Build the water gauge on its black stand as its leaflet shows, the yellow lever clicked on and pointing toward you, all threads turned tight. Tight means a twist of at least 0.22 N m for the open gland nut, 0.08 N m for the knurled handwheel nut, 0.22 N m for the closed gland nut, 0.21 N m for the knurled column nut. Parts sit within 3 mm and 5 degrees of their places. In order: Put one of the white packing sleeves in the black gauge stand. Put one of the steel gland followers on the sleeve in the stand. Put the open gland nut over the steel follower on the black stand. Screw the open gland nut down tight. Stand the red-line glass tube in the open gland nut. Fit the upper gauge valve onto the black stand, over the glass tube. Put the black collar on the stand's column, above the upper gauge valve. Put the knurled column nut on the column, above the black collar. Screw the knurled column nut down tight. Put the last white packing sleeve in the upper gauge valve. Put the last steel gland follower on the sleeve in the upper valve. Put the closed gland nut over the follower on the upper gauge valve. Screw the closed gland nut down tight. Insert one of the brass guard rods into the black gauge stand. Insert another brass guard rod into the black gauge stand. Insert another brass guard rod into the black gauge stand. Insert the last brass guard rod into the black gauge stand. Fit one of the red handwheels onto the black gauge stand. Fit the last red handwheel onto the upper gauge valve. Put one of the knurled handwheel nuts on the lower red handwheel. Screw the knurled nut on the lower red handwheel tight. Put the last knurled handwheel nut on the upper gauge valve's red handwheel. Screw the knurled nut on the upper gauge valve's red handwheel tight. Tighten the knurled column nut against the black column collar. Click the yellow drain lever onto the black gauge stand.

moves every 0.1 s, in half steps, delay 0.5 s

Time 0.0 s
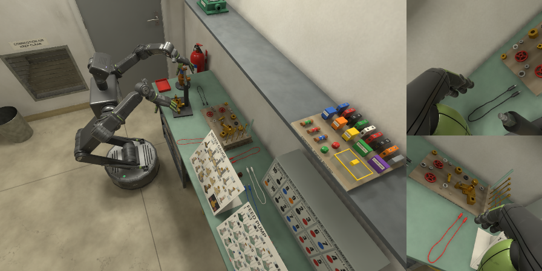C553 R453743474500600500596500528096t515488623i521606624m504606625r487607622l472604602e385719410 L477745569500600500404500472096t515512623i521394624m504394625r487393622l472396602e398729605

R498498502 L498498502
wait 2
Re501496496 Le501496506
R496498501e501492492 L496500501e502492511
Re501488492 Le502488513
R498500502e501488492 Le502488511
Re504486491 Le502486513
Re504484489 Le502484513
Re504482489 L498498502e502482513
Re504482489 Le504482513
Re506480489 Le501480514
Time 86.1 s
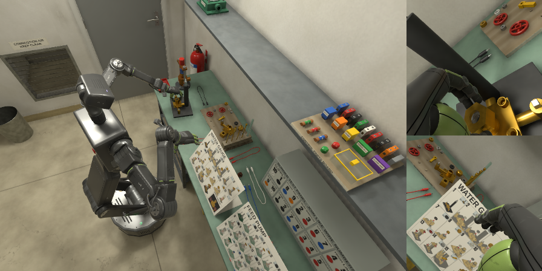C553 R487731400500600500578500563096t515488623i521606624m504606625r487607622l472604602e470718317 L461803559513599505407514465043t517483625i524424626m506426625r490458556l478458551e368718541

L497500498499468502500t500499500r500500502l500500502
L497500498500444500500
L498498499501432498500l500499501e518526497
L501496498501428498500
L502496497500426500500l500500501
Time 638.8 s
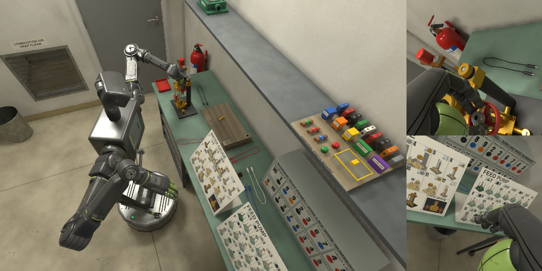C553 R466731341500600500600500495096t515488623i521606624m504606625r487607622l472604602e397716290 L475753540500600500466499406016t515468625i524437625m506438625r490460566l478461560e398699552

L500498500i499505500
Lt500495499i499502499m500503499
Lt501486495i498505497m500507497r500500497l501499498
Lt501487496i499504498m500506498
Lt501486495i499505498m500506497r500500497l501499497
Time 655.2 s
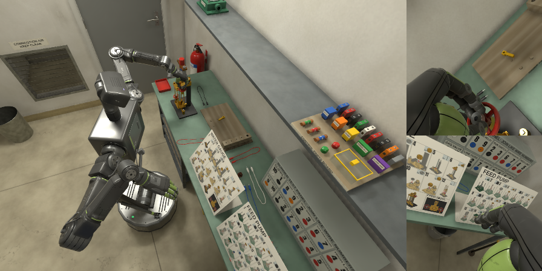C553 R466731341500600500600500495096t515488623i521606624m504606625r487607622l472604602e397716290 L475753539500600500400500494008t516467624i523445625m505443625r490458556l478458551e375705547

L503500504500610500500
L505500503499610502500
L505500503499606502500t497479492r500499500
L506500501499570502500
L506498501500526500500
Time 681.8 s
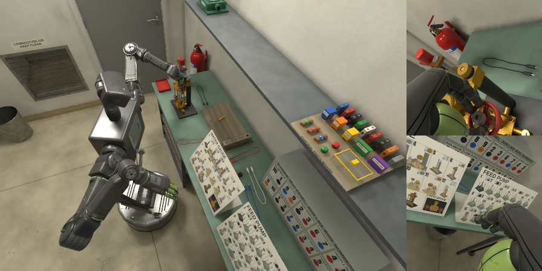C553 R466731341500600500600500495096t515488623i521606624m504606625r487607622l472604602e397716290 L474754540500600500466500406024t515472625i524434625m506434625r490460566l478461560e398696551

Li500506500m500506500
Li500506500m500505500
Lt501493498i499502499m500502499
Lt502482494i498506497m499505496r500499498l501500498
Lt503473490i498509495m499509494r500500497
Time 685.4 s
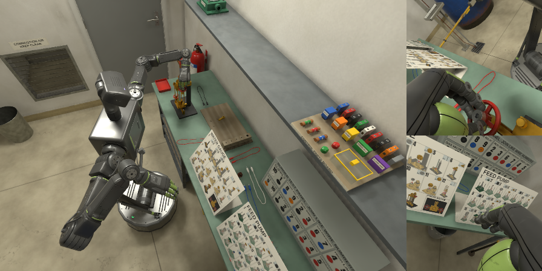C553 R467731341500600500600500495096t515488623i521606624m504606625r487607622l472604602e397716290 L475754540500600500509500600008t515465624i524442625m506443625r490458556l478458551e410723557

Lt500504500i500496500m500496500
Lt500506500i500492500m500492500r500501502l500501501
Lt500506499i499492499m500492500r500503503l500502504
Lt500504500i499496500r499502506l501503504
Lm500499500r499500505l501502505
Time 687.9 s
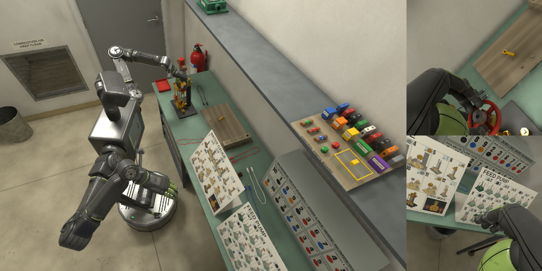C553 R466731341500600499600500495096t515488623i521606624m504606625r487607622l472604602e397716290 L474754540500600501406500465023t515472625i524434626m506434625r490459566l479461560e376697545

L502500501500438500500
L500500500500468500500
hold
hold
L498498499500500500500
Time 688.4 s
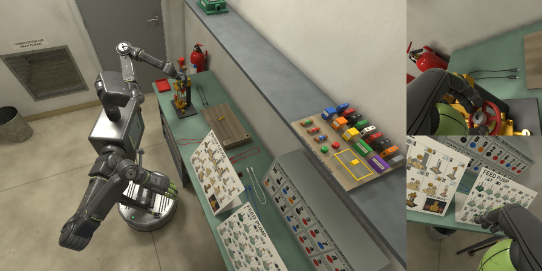C553 R466731341500600499600500495096t515488623i521606624m504606625r487607622l472604602e397716290 L475754540500600500452500412023t515472625i524434626m506434625r490459566l479461560e393695549

hold
Lt500494500i500506500m500504501
hold
Lt500494500i500506500m500505500
Lt500499500i500506500m500506500
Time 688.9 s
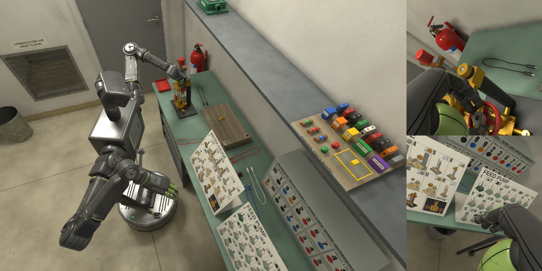C553 R466731341500600500600500495096t515488623i521606624m504606625r487607622l472604602e397716290 L474754540500600500466500406023t515472625i524434626m506434625r490459566l479461560e398696551

Lt500499499i500506500m500506500
Li500506500m500505500
Lt500496499i500502499m500501499
Lt501486497i499505498m500504498r500500499l500500499
Lt502477493i498508496m500508496r500500497l500500497
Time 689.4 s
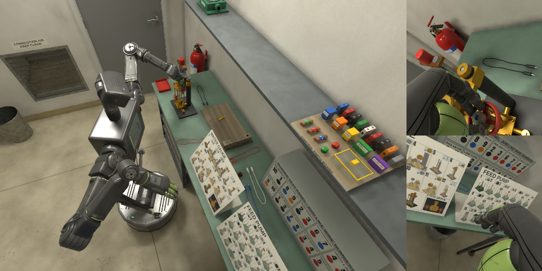C553 R466731341500600500600500495096t515488623i521606624m504606625r487607622l472604602e397716290 L475754540500600500466500406014t515469625i524440626m506439625r490459566l479461560e398696551

Lt503471489i497512495m500511494
Li497513495m499512494r500500497
Lm499513494r500500497l501499497
hold
Lm500512494r500500497
Lr500500497l500500498
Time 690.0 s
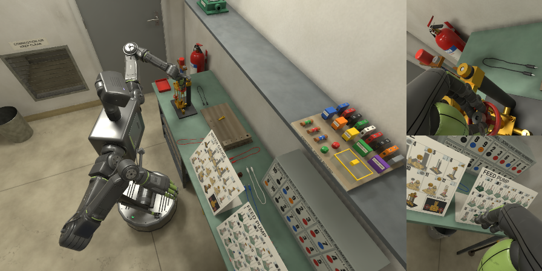C553 R466731341500600500600500495096t515488623i521606624m504606625r487607622l472604602e397716290 L475754540500600500466500406009t515467625i524444625m506442625r490459564l479461558e398696551

hold
L499498502500516500500r500499497l500500498
L499500502500556500500
L499500502497588501500
L496500503497594501500t501473489r499499499l500499499
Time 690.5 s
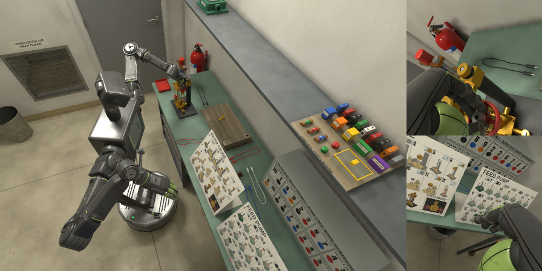C553 R466731341500600500600500495096t515488623i521606624m504606625r487607622l472604602e397716290 L475754540500600500465500406008t516466625i524444625m506443625r490459560l479460554e398696551

L498500504498588499500e432502475
L499500502499584497500
L502500501501582498500e469536500
L504500502500580500500e487570521
L504502502497582501500
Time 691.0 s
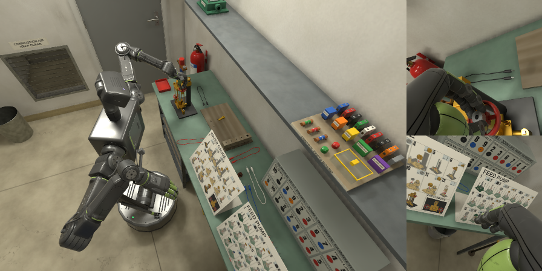C553 R466731341500600500600500495096t515488623i521606624m504606625r487607622l472604602e397716290 L474754540499600499422499438007t517466625i525444626m506443625r490458557l479460552e382695546

L504502502497586501500
L502502501500592500500
L503500499500600500500
L504500500497606501500
L504500500497608501500
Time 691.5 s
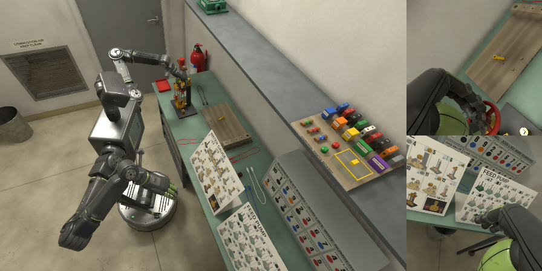C553 R466731341500600500600500495096t515488623i521606624m504606625r487607622l472604602e397716290 L474754540500600500400500509007t517466625i525444626m506443625r490458556l478459552e375706548

L503500499500580500500
L503500499500536500500
Lt499474489i496514494m500511495r500499499l500499499
hold
hold
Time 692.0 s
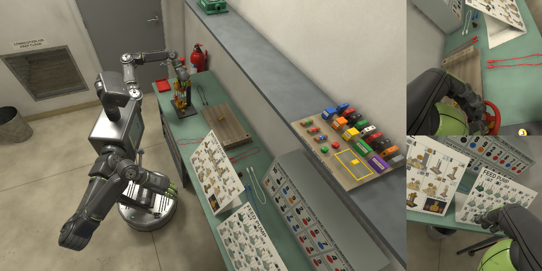C553 R466731341500600500600500495096t515488623i521606624m504606625r487607622l472604602e397716290 L474754540500600500448500585007t517466625i525444626m506443625r490458556l478459552e392718555

hold
hold
L500500500500516500500
L500500500500532500500
L501500498499538502500
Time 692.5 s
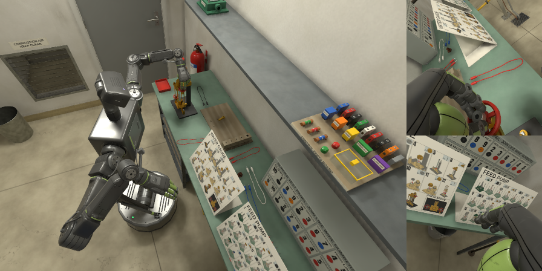C553 R466731341500600500600500495096t515488623i521606624m504606625r487607622l472604602e397716290 L475754540501600500462500593008t516466625i524443626m506443625r490457556l478458551e396719556

L501500498499538502500
L501500498500538500500
L501500498502534501500
L500500500502520501500
hold
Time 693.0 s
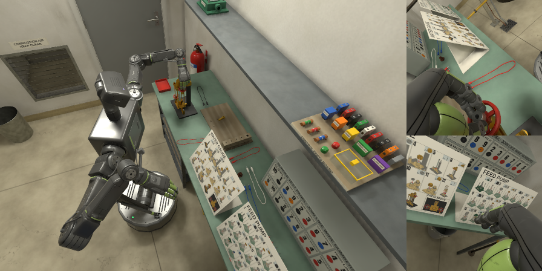C553 R466731341500600500600500495096t515488623i521606624m504606625r487607622l472604602e397716290 L474754540500600500480500598008t516466625i524443626m506443625r490457556l478458551e401721557

L500500500499502502500
hold
L501500498500500500500
Lt498474489
hold
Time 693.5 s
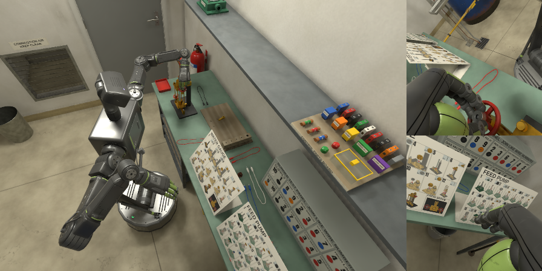C553 R466731341500600500600500495096t515488623i521606624m504606625r487607622l472604602e397716290 L475754540501600500503500600008t516466625i524443626m506443625r490457556l478458551e408722557

Lt498480493i498511496m499508497
Lt499493498i499504499m500503499
Lt500501500i500499500m500499500
Lt500503500i500496500m501497500
L500500500t500504500i500495500m500495500
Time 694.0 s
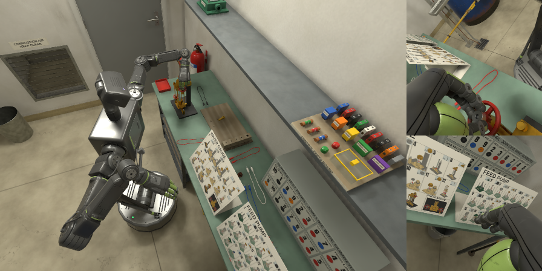C553 R466731341500600500600500495096t515488623i521606624m504606625r487607622l472604602e397716290 L475754540500600500504500600008t516466625i524443626m506443625r490457556l478458551e408722557

Lt499507499i500489499m500491500r500502504l501502503
Lt499505499i499492499m500491500r500501503l500501503
Lt499502500i499496500m500495500r500502507l501502506
L498498499500494500500m500499500r500501504l500501503
L498498499500468500500t499499500i500499500r500501507l501501505
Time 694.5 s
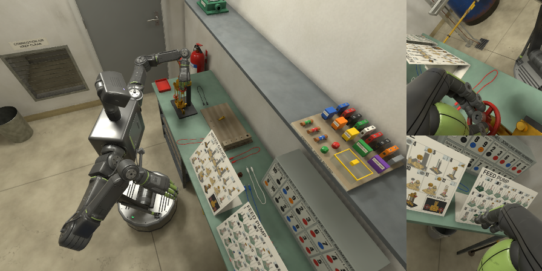C553 R466731341500600500600500495096t515488623i521606624m504606625r487607622l472604602e397716290 L475754540500600500504500600014t516470625i525440626m507440625r490457556l478458551e408722557

L498498499502442501500t500492498i500503499m500504499r500500503l501501502
L498498499502428501500t501490498i500504499m500505499r500499498l501500499
L498498499501424498500t500502500i500500501m500500501r500500501l500500501e431488490
L498498499501426498500i500498501m500498501l500500502
L499498497501426498500t500507502r500500502l500500502
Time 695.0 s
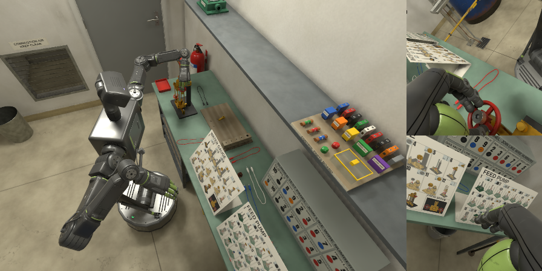C553 R467731341500600500600500495096t515488623i521606624m504606625r487607622l472604602e397716290 L475754540500600500493500600024t515473624i523434625m506433625r490460563l478460557e405721557

L499498497500426500500t500503501r500500501l500500501
L501498498500426500500
L501500498500424500500r500500501
L500498500501424498500
L500498500501426498500
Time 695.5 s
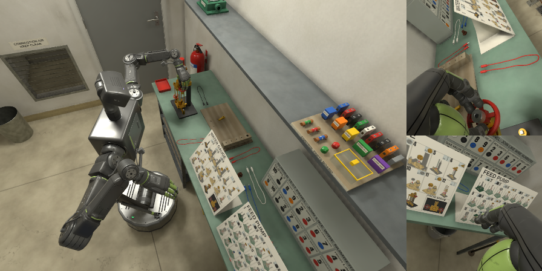C553 R466731341500600499600500495096t515488623i521606624m504606625r487607622l472604602e397716290 L474754540500600501431499572023t515472624i524434626m506434625r490460565l478461559e387717554

L501498498500426500500
L501498498500426500500e497450483
L501498498500424500500
L503498499500424500500
L502498501501426498500e541482507
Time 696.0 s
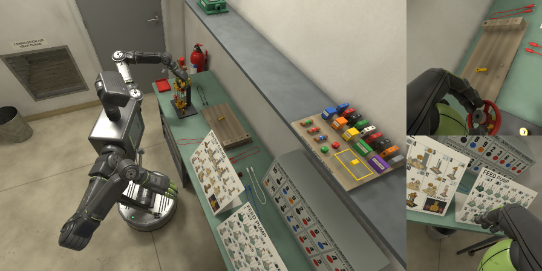C553 R466731341500600499600500495096t515488623i521606624m504606625r487607622l472604602e397716290 L474754540500600500401500510024t515473624i524434626m506434625r490460566l478461559e375706547

L502498501501424498500
L502498501500424500500
L503500499500424500500
L503500499500430500500
L503500499500456500500
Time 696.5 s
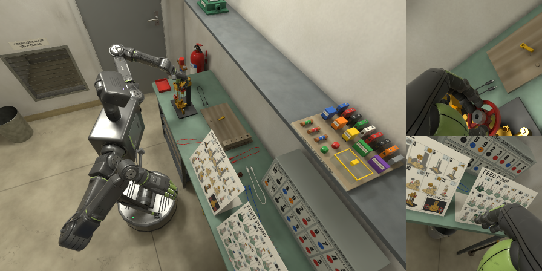C553 R466731341500600500600500495096t515488623i521606624m504606625r487607622l472604602e397716290 L474754540500600500417500444024t515473624i524434626m506434625r490460566l478461559e380695546

L500500500
hold
hold
hold
hold
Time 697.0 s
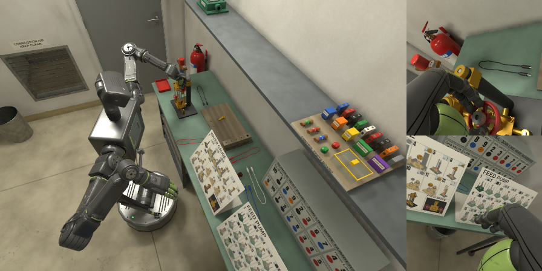C553 R467731341500600499600500495096t515488623i521606624m504606625r487607622l472604602e397716290 L475754540500600500465500406024t515473624i524434626m506434625r490460566l478461559e397697551

hold
Lt500494500i500506500m500505500
hold
Li500506500m500505500
Lt500495500i500506500m500505500
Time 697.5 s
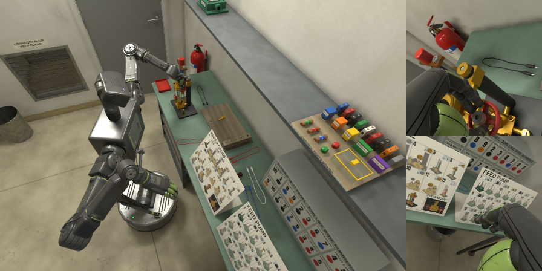C553 R466731341500600500600500495096t515488623i521606624m504606625r487607622l472604602e397716290 L474754540500600500466500406024t515473624i524434626m506434625r490460566l478461559e398697551

Lt500500499i500506500m500505500
L500498500i500507500m500505500
Lt501493498i499504498m500503498
Lt502482495i498507497m499506497r500500497l501500498
Lt503473491i497510495m499509495
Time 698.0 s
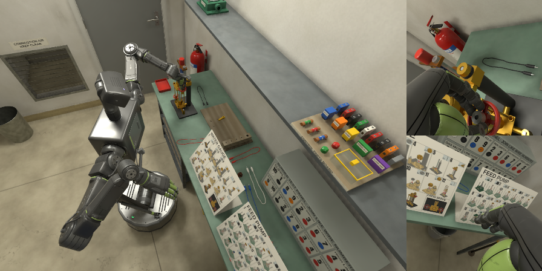C553 R466731341500600500600500495096t515488623i521606624m504606625r487607622l472604602e397716290 L475754540500600500466500406013t515468625i524440626m506440625r490460566l478461559e398697551

Lt503472490i498512495m499510495r500500497l501499497
Lm500511494r500500497l501499497
Li498513494r500500497
Li497513495r500500497l500500498
Lm499512494r500500497l500500498
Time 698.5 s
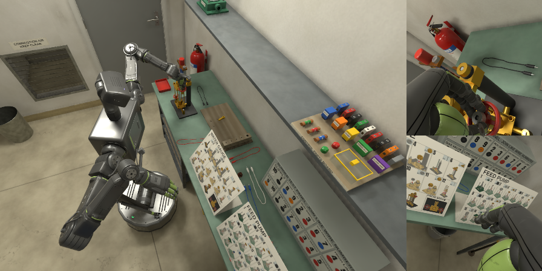C553 R466731341500600500600500495096t515488623i521606624m504606625r487607622l472604602e397716290 L475754540500600500465499406009t515467624i523443626m506442625r490460564l479461558e398697551

hold
Lr500499497l500499498
L500498500500506500500
L500498500500520500500
L500498500500532500500r500499499l500499498
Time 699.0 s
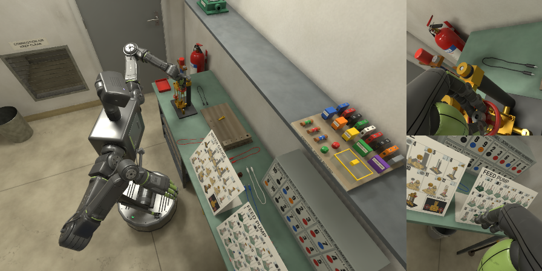C553 R466731341500600500600500495096t515488623i521606624m504606625r487607622l472604602e397716290 L474754540500600500465500406008t515466624i525443625m507442625r490460560l479460554e398697551

L499498502500536500500
L501498503500536500500
L502498501500536500500r499499499
L501498503499530497500
L501498503499516497500
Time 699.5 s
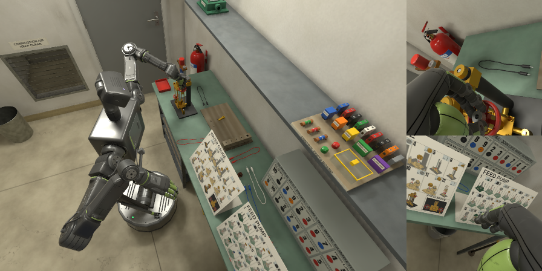C553 R466731341500600500600500495096t515488623i521606624m504606625r487607622l472604602e397716290 L474754540500600500453500412008t517466624i525443626m507442625r490459557l478459552e393696550

L499498502500504500500
L502498501
Lt500475489i496513494m499510495
L502498501500506500500
L501498503500520500500
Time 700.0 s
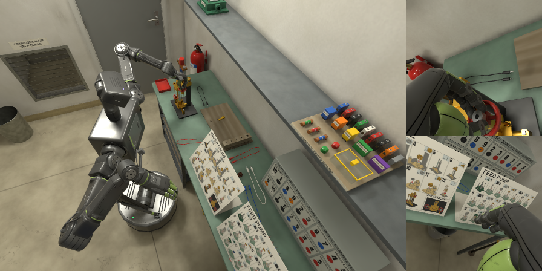C553 R466731341500600500600500495096t515488623i521606624m504606625r487607622l472604602e397716290 L474754540501600500431500428008t517466625i525443626m507442625r490458556l478458551e385695547

L499498502500532500500
L499498502500536500500
L501498503500536500500t499475490
L501500503500538500500
L501500503500532500500
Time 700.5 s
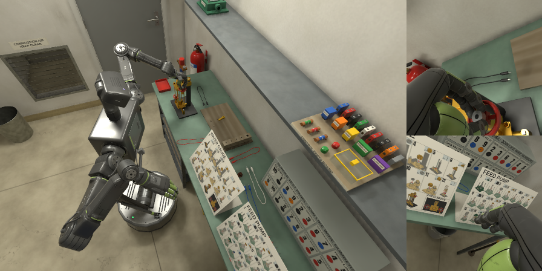C553 R466731341500600500600500495096t515488623i521606624m504606625r487607622l472604602e397716290 L475754540500600500426500433008t517466624i524443625m506443625r490458556l478458551e383695547

L501498503500516500500
hold
Lt498475490
hold
L502500501500506500500
